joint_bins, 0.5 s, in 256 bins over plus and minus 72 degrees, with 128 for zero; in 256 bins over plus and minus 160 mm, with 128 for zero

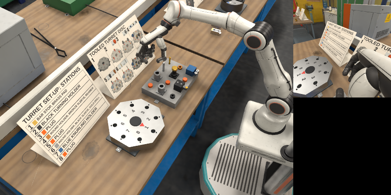R joints 13 30 70 23 87 -68, 711 53 225, -25 46 -85, 88 47 0, 24, tips 23 35 155, 24 98 157, 9 62 106, -14 57 94, -30 56 85. Torso joints 444. Base. Camera 329 1000 1223, 25 -57 -78, -92 -40 -1

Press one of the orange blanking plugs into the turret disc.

128 128 128 128 128 128 45 128 128 128 128 128 128 128 128 128 128 128 128 128 128 128 93 128 128 128
